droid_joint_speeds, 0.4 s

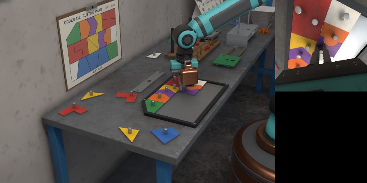R joints -30 -4 120 0 64 -84, 505 262 808, -1 0 -100, -91 -41 1, 13. Base. Camera 188 1612 1465, 33 -84 -44, -94 -35 -4

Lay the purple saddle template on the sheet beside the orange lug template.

[0.00, 0.00, 0.00, -0.01, -0.01, 0.03, 0.73, 0.000, 0.000, 0.000]
